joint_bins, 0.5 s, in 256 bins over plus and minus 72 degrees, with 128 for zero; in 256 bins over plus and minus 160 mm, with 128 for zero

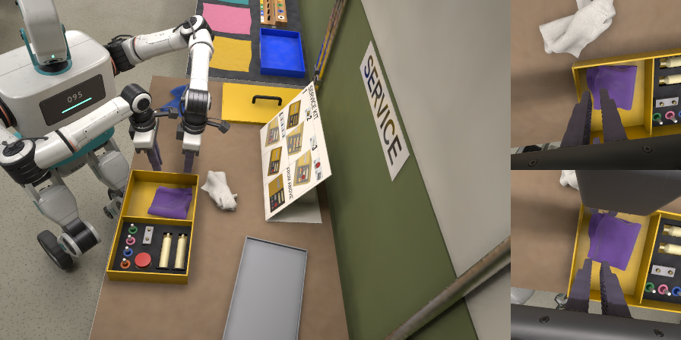R joints 106 5 -82 87 -81 94 -138, 425 67 153, 13 8 -99, 67 -74 3, 14. L joints 125 26 -117 82 -52 84 89, 494 131 155, -4 -9 -100, 67 -74 3, 14. Torso joints 239. Base. Camera 1078 -420 1131, -34 54 -77, 75 65 13

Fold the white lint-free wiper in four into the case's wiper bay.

128 129 130 127 130 128 127 27 128 125 128 123 130 133 127 28 128 128 128 128
